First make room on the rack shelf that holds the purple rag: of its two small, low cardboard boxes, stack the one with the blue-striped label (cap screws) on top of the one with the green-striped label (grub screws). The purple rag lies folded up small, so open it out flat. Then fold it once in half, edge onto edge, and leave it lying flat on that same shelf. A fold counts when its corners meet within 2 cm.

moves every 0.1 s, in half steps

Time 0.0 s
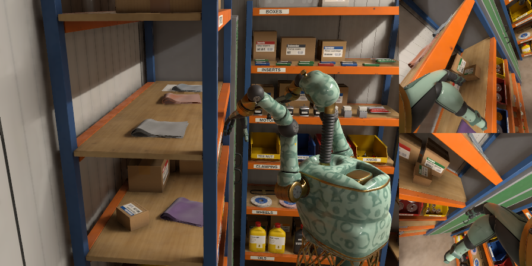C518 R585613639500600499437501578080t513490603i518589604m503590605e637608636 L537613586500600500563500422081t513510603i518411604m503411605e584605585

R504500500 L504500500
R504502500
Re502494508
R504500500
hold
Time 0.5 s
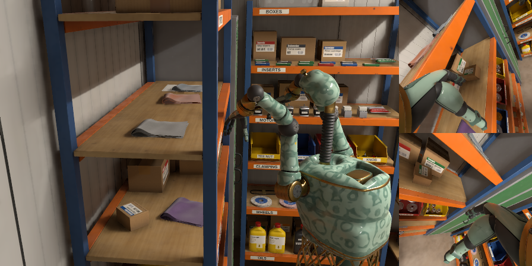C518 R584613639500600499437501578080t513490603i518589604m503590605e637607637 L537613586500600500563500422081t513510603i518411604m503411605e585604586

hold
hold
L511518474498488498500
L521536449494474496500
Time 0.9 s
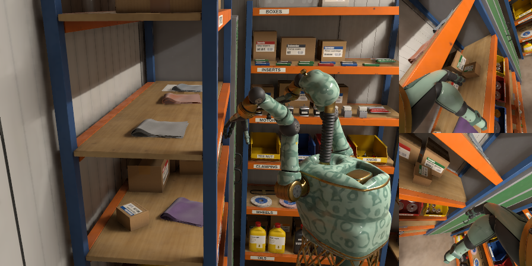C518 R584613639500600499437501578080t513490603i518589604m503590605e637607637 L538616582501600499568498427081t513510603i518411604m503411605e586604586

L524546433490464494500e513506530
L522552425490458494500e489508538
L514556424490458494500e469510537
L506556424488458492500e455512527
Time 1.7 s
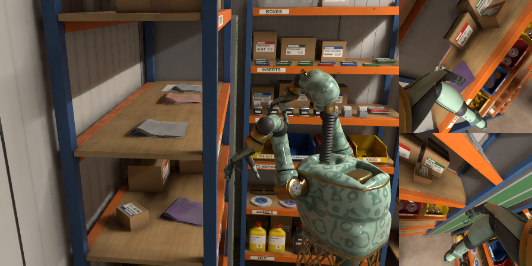C518 R584613639500600499437501578080t513490603i518589604m503590605e637607637 L540638551514599491596484478081t513510603i518411604m503411605e576607594

L458538435502456506500
L436530446508458512500
L419518460515464518500
L407508471519468523500
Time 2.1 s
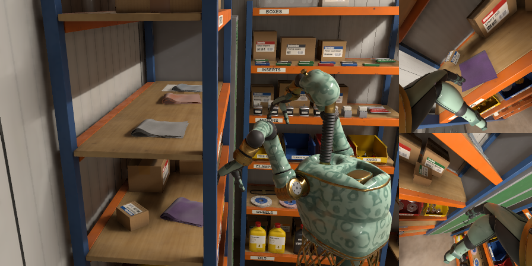C518 R585613639500600499437501578080t513490603i518589604m503590605e637607637 L527645540508600502599492508081t513510603i518411604m503411605e565608587

L401500481521472527500
L402496487523474529500
L402496489525474531500
L402496491525474533500
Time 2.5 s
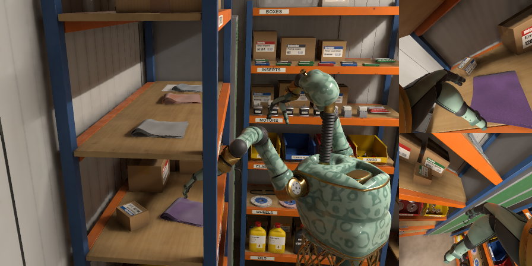C518 R584613639500600499437501578080t513490603i518589604m503590605e638607637 L501645536483597520595510531081t513510603i518411604m503410605e557611581

L400494491523476533500
L400496491523476531500
L400496491525476531500
L400496491525476531500
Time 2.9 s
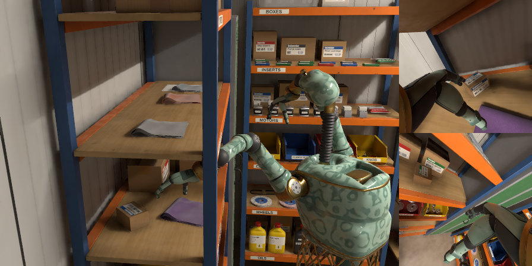C518 R584613639500600499437501578080t513490603i518589604m503590605e638607637 L478644534459586531584522550081t513510603i518411604m503410605e549615575

L412496493523478527500
L432496496519482521500
L464496499510490514500
hold
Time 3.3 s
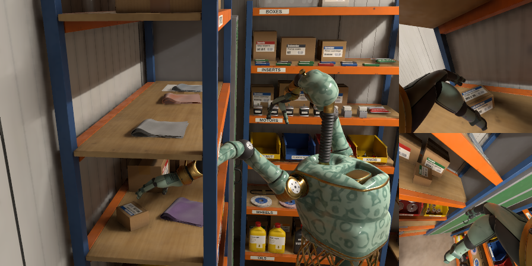C518 R584613639500600499437501578080t513490603i518589604m503590605e638607638 L465643533445576534575526561081t513510603i518411604m503410605e544620572

L502498502500500504500
hold
L504500500
hold
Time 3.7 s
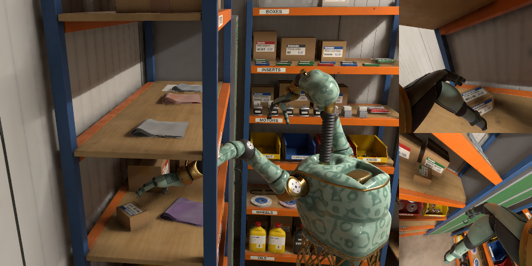C518 R585613639500600499437501578080t513490603i518589604m503590605e638607638 L465643534445576534575527561081t513510603i518411604m503410605e544621572

R502498500e494496496 Le498496494
R504488500e494488498 Le498488496
R506478500e494480498 L504500500e494484498
R506474500e494474496 Le492480500
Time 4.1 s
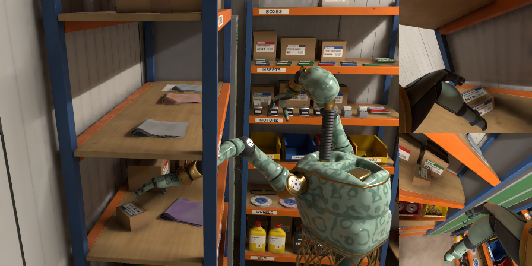C518 R584609639500600499437501578080t513490603i518589604m503590605e638604638 L464643533444576534574527561081t513510603i518411604m503410605e544618572

R506470500e494468496 Le492476498
R506466500e494466498 Le492474498
R506468500e494468496 Le490476498
R504472500e494472496 Le492478496
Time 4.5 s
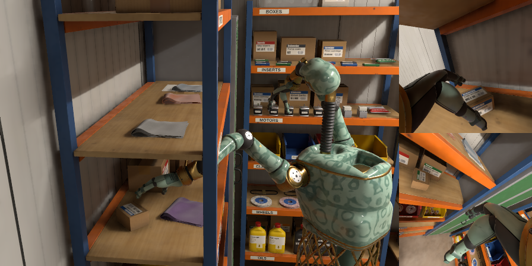C518 R585602639500600499437501578080t513490603i518589604m503590605e638596638 L465643534445576534575527561081t513510603i518411604m503410605e543611572

R504476500e492476496 Le492482496
R504484500e492484496 L506498500
R506492500e492494496
hold
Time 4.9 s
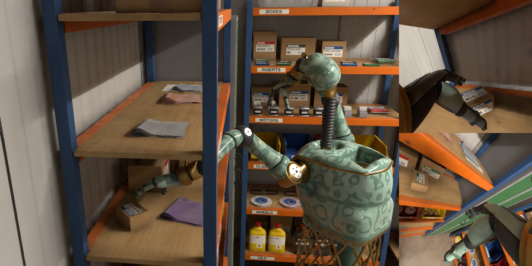C518 R584598639500600499437501578080t513490603i518589604m503590605e638592638 L465643533445576534575527561081t513510603i518411604m503410605e542607572

R506502500
hold
hold
L482510485512502496500
L457524471522502491500
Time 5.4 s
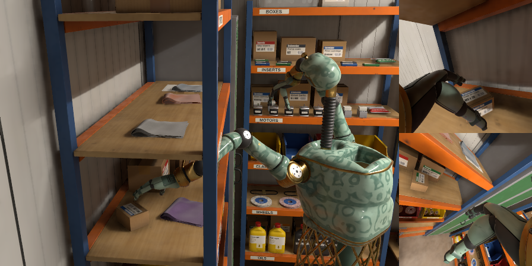C518 R585598640500600499437501578080t513490603i518589604m503590605e638592638 L461645532447575539576521562081t513510603i518411604m503410605e541609569

L449534467524502489500
L453540475522502491500
L468542493514500496500
L484538510
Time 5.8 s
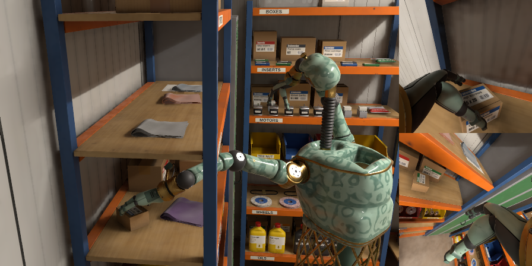C518 R584598638500600500437501578080t513490603i518589604m503590605e638592638 L452653528452572549577509563081t513510603i518411604m503410605e535624555

L493534520502500500500
L497530520
L502520512
hold
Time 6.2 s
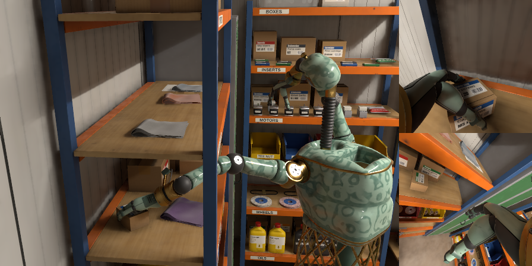C518 R585598640500600499437501578080t513490603i518589604m503590605e638592638 L449659532452572550577508563081t513510603i518411604m503410605e534627556

hold
hold
hold
hold
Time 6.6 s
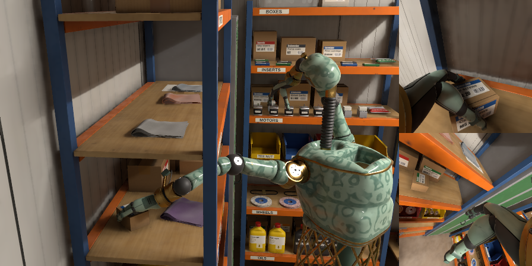C518 R584598639500600499437501578080t513490603i518589604m503590605e638592638 L449660531452572550577508563081t513510603i518411604m503410605e534628556

Lt500495501i500505501m500505500
hold
Lt500495501i500506501m500505500
Lt500494500i500501500m500505500
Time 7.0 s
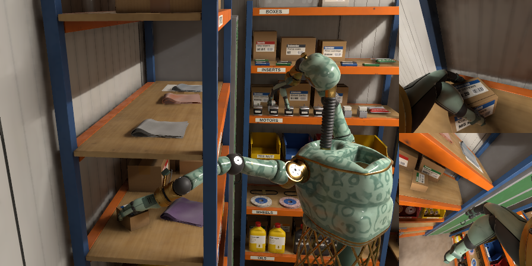C518 R584598640500600499437501578080t513490603i518589604m503590605e638592638 L449659531452572550577508563076t513505604i518416605m504416605e534627556

Lt500495500m500505500
Lt500495500m500505500
Lt500495500m500505500
Lt500499500i500501500m500501500
Lt500491501i500507501m500503500
Lt501481500i500513502m500506500
Lt501473499i499517502m500509500
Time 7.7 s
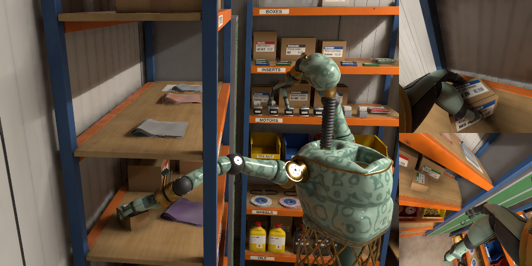C518 R584598639500600499437501578080t513490603i518589604m503590605e638592638 L449659531452572550577508563065t513498605i518419606m503421605e534627556

Lm500510499
Lt501474498i499516501m500510499
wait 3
L508488502
L510476502
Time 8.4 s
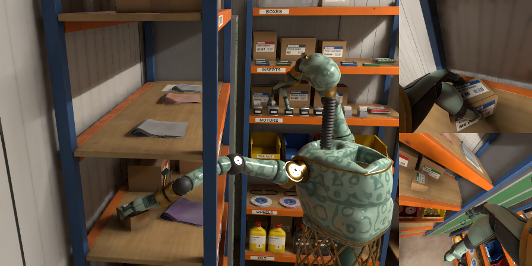C518 R584598639500600499437501578080t513490603i518589604m503590605e638592638 L449659531452572550577508563064t512498605i517420606m503421605e534627556

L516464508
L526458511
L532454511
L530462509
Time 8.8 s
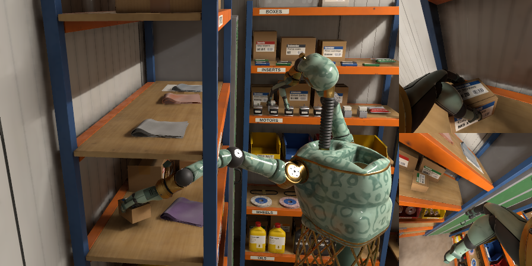C518 R584598639501600499437501578080t513490603i518589604m503590605e639592639 L451651532452572550577508563064t511497605i517420606m503421605e535621559

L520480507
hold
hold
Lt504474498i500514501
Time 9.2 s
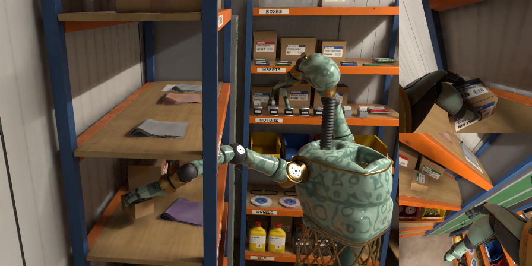C518 R584598639500600499437501578080t513490603i518589604m503590605e638592638 L453649533452572550577508563064t511498605i517420606m503421605e536620560

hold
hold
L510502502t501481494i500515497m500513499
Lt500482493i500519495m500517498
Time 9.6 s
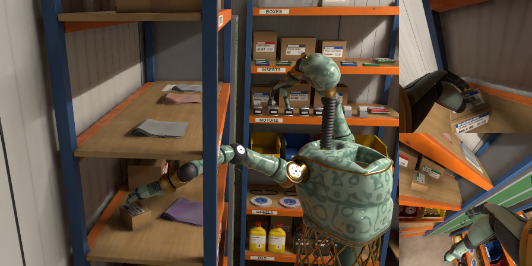C518 R585598639500600499437501578080t513490603i518589604m503590605e638592638 L453649533452572550577508563029t515473603i517434607m503430604e536620560

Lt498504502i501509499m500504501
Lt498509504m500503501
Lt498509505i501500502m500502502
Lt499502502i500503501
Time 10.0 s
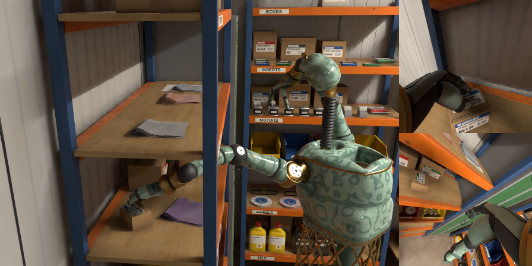C518 R584598639500600499437501578080t513490603i518589604m503590605e638592638 L453650532452572550577508563016t513472604i518446605m503441605e535620559

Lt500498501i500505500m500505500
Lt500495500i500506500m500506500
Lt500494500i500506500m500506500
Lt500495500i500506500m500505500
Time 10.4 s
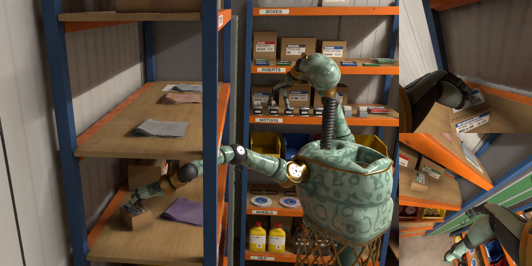C518 R585598639500600499437501578080t513490603i518589604m503590605e638592638 L453649533452572550577508563006t513469605i518453606m503448606e536620560

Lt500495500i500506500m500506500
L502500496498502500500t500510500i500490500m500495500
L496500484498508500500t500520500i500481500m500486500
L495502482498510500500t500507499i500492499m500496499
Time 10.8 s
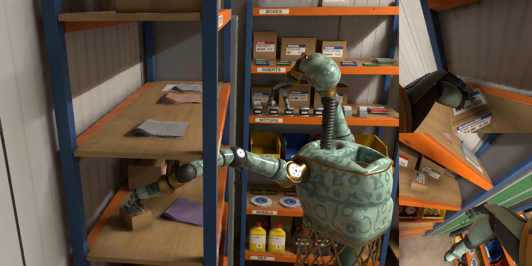C518 R584598640500600499437501578080t513490603i518589604m503590605e638592638 L452649531453573550579509561015t513474605i518448606m503445606e535623555

Lt500508499i500491499m500493500
Lt500512499i500488499m500488499
Lt500521500i500479500m500479500
Lt500523501i500475500m500476500
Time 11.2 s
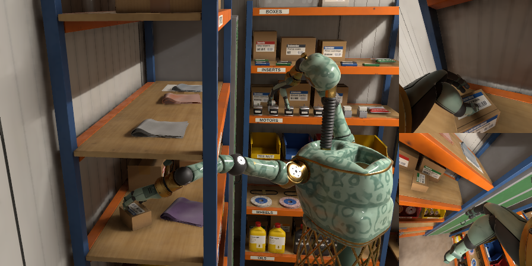C518 R584598639500600499437501578080t513490603i518589604m503590605e638592638 L451650529455573551581509559045t513489605i518432606m503431605e535626552

Lt500520499m500479500
Lt500514498i500489498
Li499495498
L508502500
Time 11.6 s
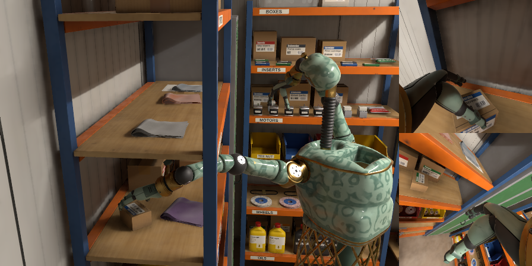C518 R584598640500600499437501578080t513490603i518589604m503590605e638592638 L451650530455573551580509559081t513509604i518414605m503411605e535626552

Li500497499
hold
hold
hold
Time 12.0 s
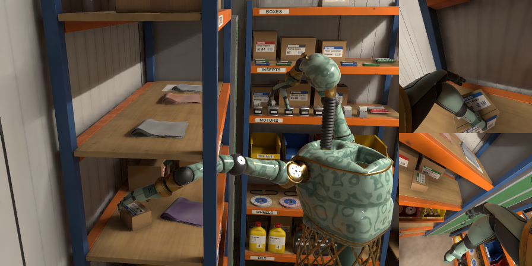C518 R584598639500600499437501578080t513490603i518589604m503590605e638592638 L451650530455573551580509559081t513511603i518412604m503410605e535626552

hold
L508516504
L506532504
L504536504
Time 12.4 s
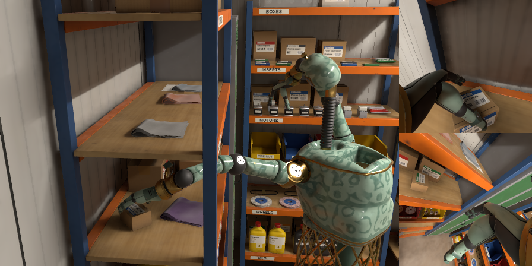C518 R585598639500600499437501578080t513490603i518589604m503590605e638592638 L451652530455573551580509559081t513511603i518411604m503410605e535627553

L506536506
L506532506
L506528506
L506518502
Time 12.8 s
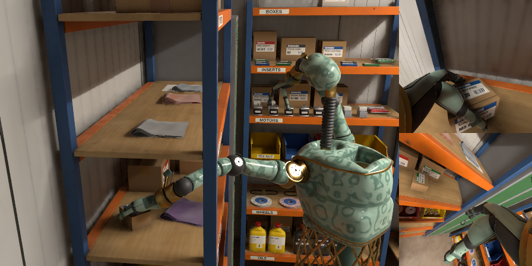C518 R585598639500600499437501578080t513490603i518589604m503590605e638592638 L450660531454573551580509559081t513512603i518411604m503410605e534628554

hold
L506502500
Lt500498501
Lt499498501
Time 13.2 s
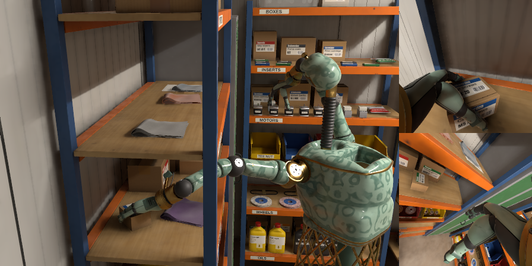C518 R584598639500600499437501578080t513490603i518589604m503590605e638592638 L450661531454573551580509559081t513512603i518410604m503410605e534629554

Lm500504500
Lt499499500m500505500
Lm500505500
Lm500505500
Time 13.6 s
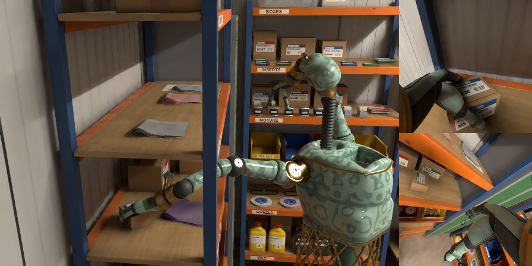C518 R584598639500600499437501578080t513490603i518589604m503590605e638592638 L450661531455573551580509559081t513511603i518410604m503415605e534629554

Lm500505500
Lm500505500
Lm500505500
Lm500505500
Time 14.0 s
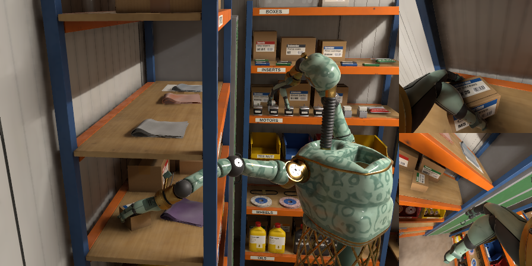C518 R584598639500600499437501578080t513490603i518589604m503590605e638592638 L450661531455573551580509559081t513511603i518411604m503422605e534629554

Lm500505500
Lm500505500
Lt500487503i499505502m500502500
Lt500473503i499513503m500505499
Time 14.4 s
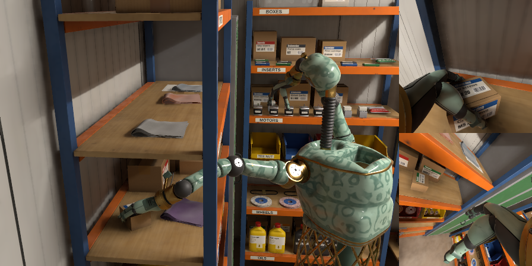C518 R584598639500600499437501578080t513490603i518589604m503590605e638592638 L450661531454573551580509559076t513507604i518413605m503424605e534629554

Lt501462501i499520504m500510499
Lt502466499i499521503m500514498
Lt502469499m501515498
hold
hold
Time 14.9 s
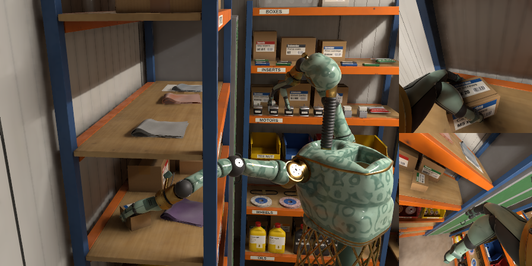C518 R585598639500600499437501578080t513490603i518589604m503590605e638592638 L450661531454573551580509559067t512501605i518417606m503424605e534629554

L508486502i499517502
L510470504
L518458509
L528450511
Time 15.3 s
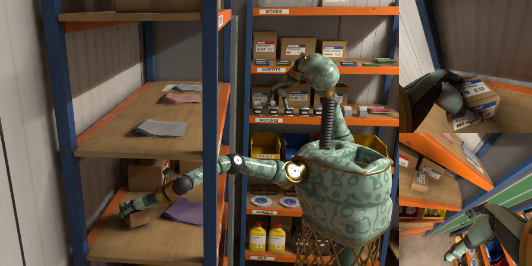C518 R583598639501600499437501578080t513490603i518589604m503590605e638592638 L450657531455573551580509559067t511501605i518419606m503425605e534625556

L528462509
Lt505468499i499515502
hold
hold
